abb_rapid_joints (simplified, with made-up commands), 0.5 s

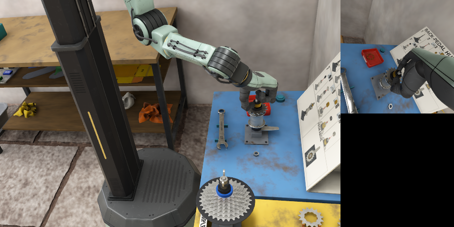R joints 44 19 76 38 -87 -78, 546 -262 951, 3 3 -100, 82 57 4, 10, tips 22 35 129, 24 75 130, 8 53 79, -13 50 71. Torso joints 839. Base. Camera 491 -1179 1679, -20 76 -62, 98 14 -14
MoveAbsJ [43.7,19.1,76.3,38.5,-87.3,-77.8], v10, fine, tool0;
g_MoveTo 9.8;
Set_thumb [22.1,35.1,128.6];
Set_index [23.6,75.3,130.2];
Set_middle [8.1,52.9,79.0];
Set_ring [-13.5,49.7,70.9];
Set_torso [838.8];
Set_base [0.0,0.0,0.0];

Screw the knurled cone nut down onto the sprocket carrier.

MoveAbsJ [39.2,6.5,93.4,22.6,-67.3,-36.5], v150, fine, tool0;
g_MoveTo 0.0;
Set_thumb [22.9,44.5,125.0];
Set_index [25.0,65.2,125.7];
Set_middle [8.2,53.8,75.4];
Set_ring [-13.5,50.9,67.3];
Set_base [-0.1,0.0,0.0];
